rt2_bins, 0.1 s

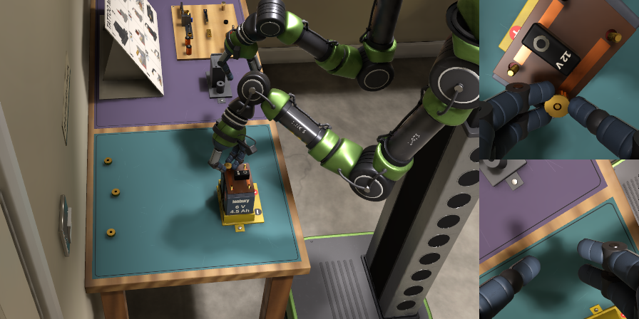R 422 -261 172, 0 0 -100, -90 44 0, 30, tips 0 -24 146, 12 23 147, -12 23 146. L 485 13 126, -2 0 -100, 84 55 -1, 11, tips 0 16 143, 12 -12 145, -12 -13 145. Base. Camera 677 1079 1365, -14 -65 -75, -99 14 6

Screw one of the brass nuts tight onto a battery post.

0 128 128 128 128 128 128 194 128 128 128 128 128 128 128 128 128 128 128 128 128 127 97 255 128 129 128 128 127 128 128 127 128 128 128 128
